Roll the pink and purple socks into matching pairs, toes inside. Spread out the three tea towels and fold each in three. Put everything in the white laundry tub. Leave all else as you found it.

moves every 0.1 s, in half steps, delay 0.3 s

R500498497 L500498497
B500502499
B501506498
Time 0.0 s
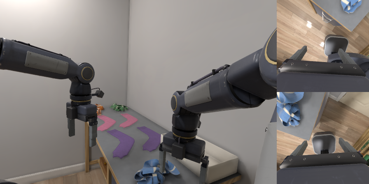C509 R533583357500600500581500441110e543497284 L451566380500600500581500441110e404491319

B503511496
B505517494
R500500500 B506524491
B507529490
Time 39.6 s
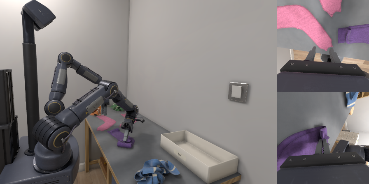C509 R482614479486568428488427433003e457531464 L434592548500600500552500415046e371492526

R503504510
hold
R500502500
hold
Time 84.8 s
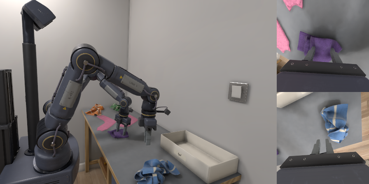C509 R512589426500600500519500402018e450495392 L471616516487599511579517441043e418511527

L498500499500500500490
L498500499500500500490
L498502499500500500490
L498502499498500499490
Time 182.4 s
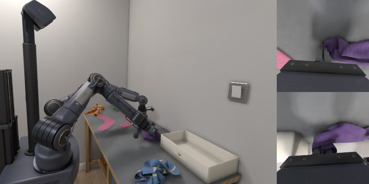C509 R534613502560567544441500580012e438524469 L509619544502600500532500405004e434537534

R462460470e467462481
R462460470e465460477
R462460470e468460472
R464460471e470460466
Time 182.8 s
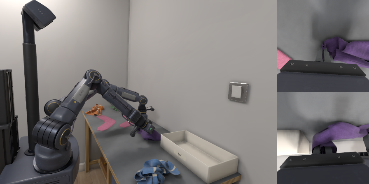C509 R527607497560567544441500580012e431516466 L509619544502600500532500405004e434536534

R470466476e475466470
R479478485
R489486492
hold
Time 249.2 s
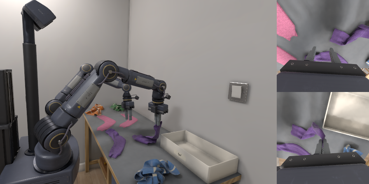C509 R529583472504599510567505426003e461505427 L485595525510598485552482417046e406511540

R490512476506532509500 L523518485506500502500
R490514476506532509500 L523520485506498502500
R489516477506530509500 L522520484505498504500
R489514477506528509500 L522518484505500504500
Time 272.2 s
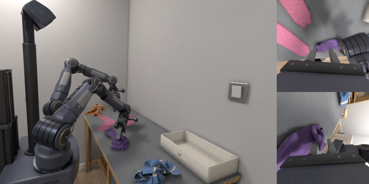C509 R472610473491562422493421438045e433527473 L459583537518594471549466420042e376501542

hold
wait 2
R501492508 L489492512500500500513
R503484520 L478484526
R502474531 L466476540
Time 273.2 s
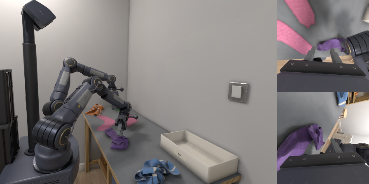C509 R473605478491562422493421439053e434528473 L454579544518594471549466420055e370500540

R497460490531500495500 L498498482508508503500
R498462486532500496500 L501498478508508503500
R501468486532500496500 L502500477506508505500
R506472485533496499500 L503500475505508504500
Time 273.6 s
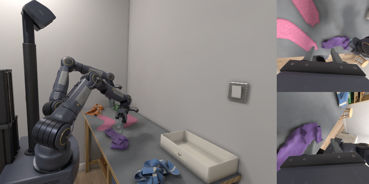C509 R473596480493574433491433427053e431515464 L451577546515595474546470417055e370499539

R513478482532490501500 L504500471506508502500
R520480475530488499500e498456437 L507502466506508502500
R526480467529486501500 L508502461506508502500
R530482462529486501500 L510504458506508502500
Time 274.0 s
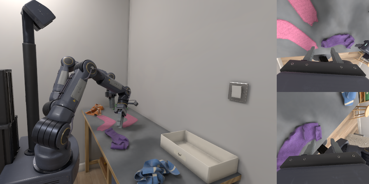C509 R474590477495588453492453412053e430502450 L451578541511597477542474413055e372498538

R537482455529486501500 L512506452506508502500
R538486451529486501500 L512508452506508502500
R538488451529484501500 L514508451506508502500e524508508
R537488448529484501500 L516508447506508502500e527508507
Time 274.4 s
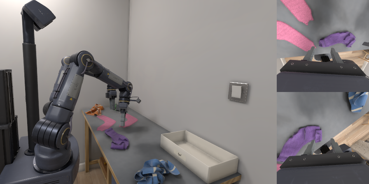C509 R480586470498596473502474404053e431494434 L454579533508598481536479409055e375498537

R537490448529486501500 L515510445504508501500
R535494449529486501500 L515510445504510501500
R530496448528484503500 L515512442506510502500
R526498450526484504500 L516514440508512503500
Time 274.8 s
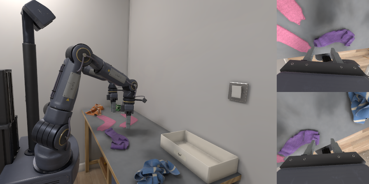C509 R488583460499600495514495401053e435489415 L457581522506599485531484406055e380499538

R524500450526482509500 L517514438510514503500
R525502449526480509500 L518516434510516503500
R526504447524480508500 L517518428509516501500
R523508448523482506500 L519518430509516501500
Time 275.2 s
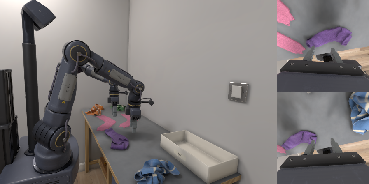C509 R496583447494598518527519406053e439490402 L461584507502600491522491403055e390501536

R518508454521484508500 L517516436509514501500
R516506465515486506500 L514514451507510500500
R509504477510490503500 L508510469503506500500
R503500490 L502504484
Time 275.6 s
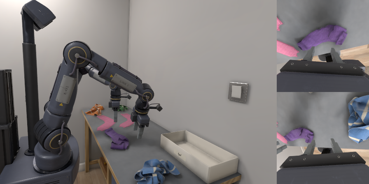C509 R501584437486594532536535414053e444492397 L465588494500600497511497401055e402503531

hold
hold
hold
hold
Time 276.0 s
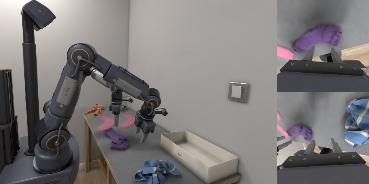C509 R503585433482591538541542419053e447493396 L467590488500600500507500400055e406504529

hold
R496498502
hold
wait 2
L503502485504502501500
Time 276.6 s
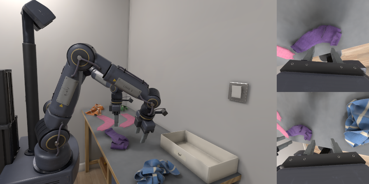C509 R503585433482591537540542419053e447493396 L467590488500600499508499400055e406504529

L508506469507502500500e531510481
L514514451511504498500e546514467
R499498502 L516522440516506499500
L518528437517506500500
L517534446517506500500
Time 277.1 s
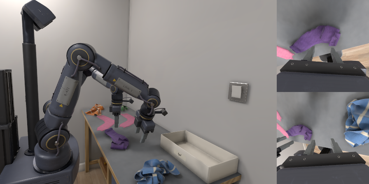C509 R503585433482591537540542419053e447493396 L468591483500600503507503400055e412505525

L514538456517506500500
L511540468518506498500
L506544482517506500500
L503546492514506501500
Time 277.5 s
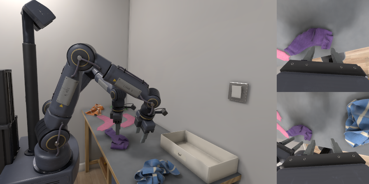C509 R503585433482591537540542419053e447493396 L473598471500599516502516401055e424510512

L500550503508504499500
L499550509e521522498
L496542512500500500500e517520507
L497528510
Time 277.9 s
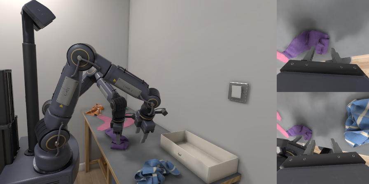C509 R503585433482591537540542419053e447493396 L474608467501596528497528404055e430514503

L498514506
hold
hold
hold
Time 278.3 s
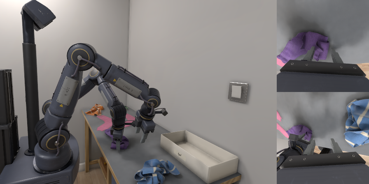C509 R503585433482591537540542419053e447493396 L474616469501596528497528404055e433517504

hold
hold
L498500503
hold
L496498502
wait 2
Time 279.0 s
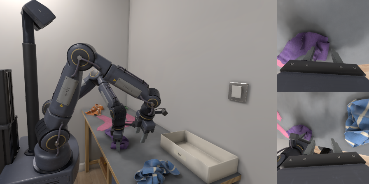C509 R503585433482591538540542419053e447493396 L474617470501596528497528404055e433517505

hold
L498500503500500500460
L498502506500500500460
L499502509500500500460
L499502509
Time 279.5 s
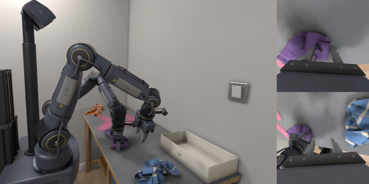C509 R503585433482591538540542419053e447493396 L474617470501596528497528404055e433517505

L499502509500500500460
L497502510500500500490
L499502509498500499490
L498502506498500499494
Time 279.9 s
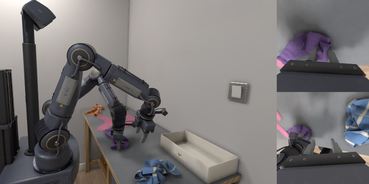C509 R503585433482591537540542419053e447493396 L474617471500596528497528404023e433517506

L498500503500500500494
L499498502500500500490
L497498500500500500490
L497500500501500498495
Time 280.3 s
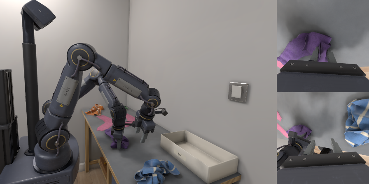C509 R503585433482591537540542419053e447493396 L474618473501596528497528404020e433517507

L497500500501500498492
L497498500500500500492
L499498502500500500492
hold
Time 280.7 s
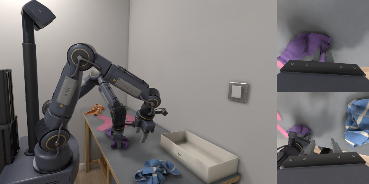C509 R503585433482591537540542419053e447493396 L474618473501596528497528404017e432517506

hold
hold
L498498499500500500495
L498500499500500500495
L497500500500500500495
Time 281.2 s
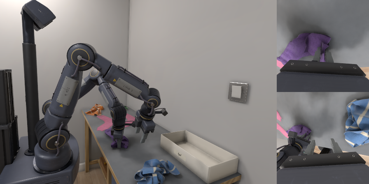C509 R503585433482591537540542419053e447493396 L474618473501596528497528404009e432517506

hold
hold
hold
hold
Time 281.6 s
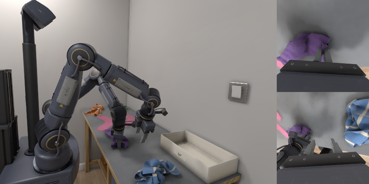C509 R503585433482591537540542419053e447493396 L474618473501596528497528404008e433517506

L499494502496500499500
L498488503488500499500
L497480508480498500500
L497474510474496501500
L496474512470496501500
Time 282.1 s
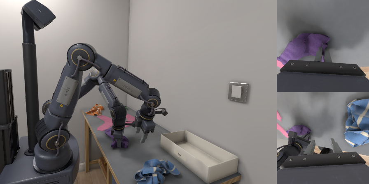C509 R503585433482591538540542419053e447493396 L474617473501597526497526403007e431516509

L498476513466494500500
L497478515464494499500
L495478516467492498500
L496482519467492498500e465514569
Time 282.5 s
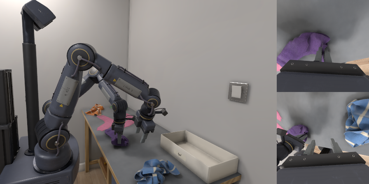C509 R503585433482591538540542419053e447493396 L474612475500600506500506400007e425515522

L496484519465492497500e464522573
L496486522465492497500e462524569
L495488521467492498500
L495494521467492498500
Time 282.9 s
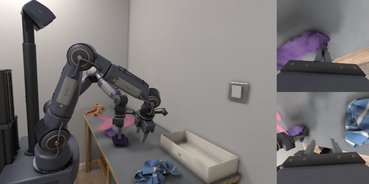C509 R503585433482591538540542419053e447493396 L473608479502598480506480402007e417517537

L497500525466490495500
L496504526466490495500
L496504526466490495500
L496506526467490494500
